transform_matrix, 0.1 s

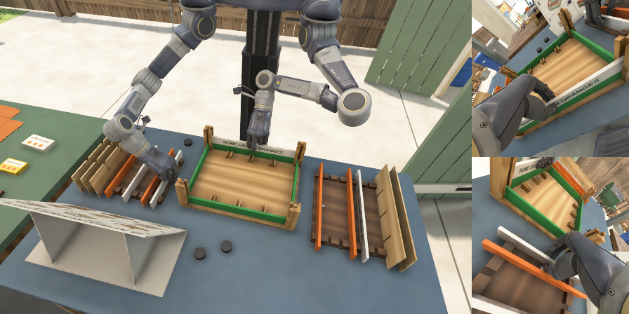R 518 -209 31, 0 -2 -100, 0 100 -2, 9, tips 15 34 124, 24 58 125, 6 58 125, -10 41 66, -21 39 60. L 329 58 70, 3 -1 -100, -100 -1 -3, 3, tips 14 -37 124, 23 -55 126, 6 -55 125, -10 -43 56, -22 -42 51. Base. Camera 1024 159 749, -67 -16 -73, -24 97 1
right matrix: -1.000 0.001 0.002 0.518 0.001 1.000 -0.020 -0.209 -0.002 -0.020 -1.000 0.031; gripper: 0.009; thumb: 0.015 0.034 0.124; index: 0.024 0.058 0.125; middle: 0.006 0.058 0.125; ring: -0.010 0.041 0.066; little: -0.021 0.039 0.060
left matrix: 0.011 -0.999 0.031 0.329 -1.000 -0.011 -0.013 0.058 0.014 -0.031 -0.999 0.070; gripper: 0.003; thumb: 0.014 -0.037 0.124; index: 0.023 -0.055 0.126; middle: 0.006 -0.055 0.125; ring: -0.010 -0.043 0.056; little: -0.022 -0.042 0.051
base: 0.000 0.000 0.000

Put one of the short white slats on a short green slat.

right matrix: -1.000 0.001 0.002 0.519 0.001 1.000 -0.020 -0.208 -0.002 -0.020 -1.000 0.030; gripper: 0.003; thumb: 0.015 0.037 0.124; index: 0.024 0.053 0.125; middle: 0.006 0.054 0.125; little: -0.021 0.039 0.059
left matrix: 0.011 -1.000 0.029 0.328 -1.000 -0.011 -0.013 0.057 0.013 -0.029 -0.999 0.069; gripper: 0.006; thumb: 0.014 -0.035 0.124; index: 0.023 -0.057 0.125; middle: 0.006 -0.057 0.125; ring: -0.011 -0.043 0.056; little: -0.021 -0.042 0.051
